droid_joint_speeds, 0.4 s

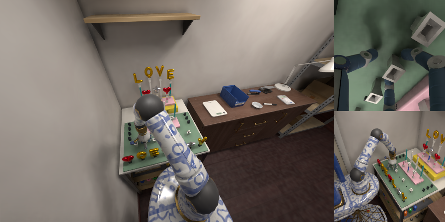R joints -27 46 -4 106 6 28 20, 472 184 33, 0 0 -100, 100 -1 0, 43, tips 0 -30 147, 26 15 146, -25 15 146. Torso joints 586. Base. Head -14 45. Camera 19 132 813, 68 -17 -71, -24 -97 0

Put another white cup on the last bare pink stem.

[0.00, 0.02, 0.00, -0.01, 0.00, -0.02, 0.00, 0.68, 0.000, 0.000, 0.000, 0.000, 0.000, 0.000, 0.000, 0.000, 0.000, 0.000, 0.000, 0.000, 0.000, 0.00, 0.00]
